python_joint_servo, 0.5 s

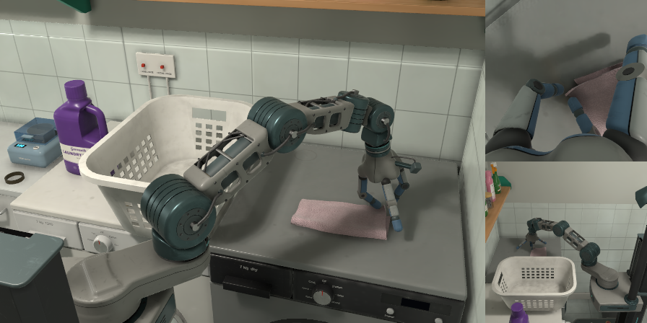R joints 45 -8 58 50 11 60 -157, 614 -490 33, 9 -19 -98, -33 92 -21, 18, tips 0 -19 157, 124 0 138, 0 18 157, -124 0 138. Torso joints 579. Camera -529 -492 811, 81 28 -51, 31 -95 -3
arm.servo_j([0.783, -0.147, 1.020, 0.879, 0.198, 1.045, -2.735])
arm.gripper.move(0.018)
arm.move_thumb(0.000, -0.019, 0.157)
arm.move_index(0.124, 0.000, 0.138)
arm.move_middle(0.000, 0.018, 0.157)
arm.move_ring(-0.124, 0.000, 0.138)
torso.move(0.579)

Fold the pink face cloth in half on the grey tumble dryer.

arm.servo_j([0.779, -0.137, 1.056, 0.847, 0.184, 1.051, -2.729])
arm.move_middle(0.000, 0.019, 0.157)
arm.move_ring(-0.124, 0.000, 0.139)
